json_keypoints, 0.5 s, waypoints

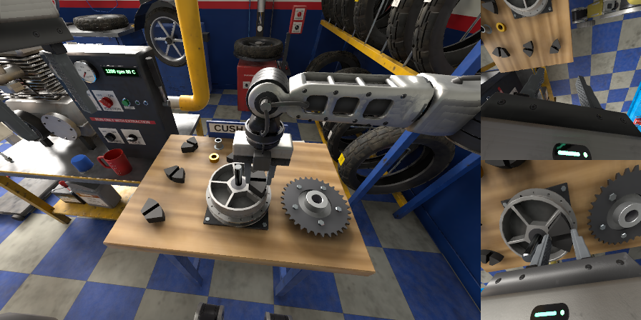R 384 -5 102, 0 0 -100, 1 -100 0, 38. L 290 263 312, 0 0 -100, -93 36 0, 60. Base. Head 6 45. Camera 121 9 428, 70 8 -71, 11 -99 0
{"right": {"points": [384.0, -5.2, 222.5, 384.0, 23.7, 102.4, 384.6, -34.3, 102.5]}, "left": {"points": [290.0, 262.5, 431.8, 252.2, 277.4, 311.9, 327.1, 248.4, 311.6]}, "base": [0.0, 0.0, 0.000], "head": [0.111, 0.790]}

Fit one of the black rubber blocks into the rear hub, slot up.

{"right": {"points": [384.1, -5.2, 209.8, 384.1, 18.8, 89.8, 384.6, -29.2, 89.8]}, "left": {"points": [289.9, 262.3, 431.7, 252.3, 277.3, 311.9, 327.1, 248.1, 311.6]}, "head": [0.108, 0.790]}
